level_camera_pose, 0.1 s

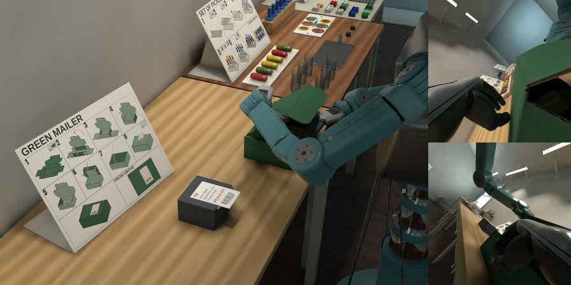R 298 1011 1507, -52 76 -38, -62 -65 -45, 16, tips 15 31 125, 21 62 126, 4 62 125. L 156 933 1580, 8 88 47, -15 47 -87, 17, tips 16 -33 123, 21 -65 126, 4 -65 126. Base. Camera 1912, 0 55 83, 100 0 0
R574753627448576462438435455016t500500500i500500500m500500500 L539733645508588547485547413017t500500500i500500500m500500500 B500500500

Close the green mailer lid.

R581749623451577458441436451016i500499500 L539734645508588546484547413028t501512502
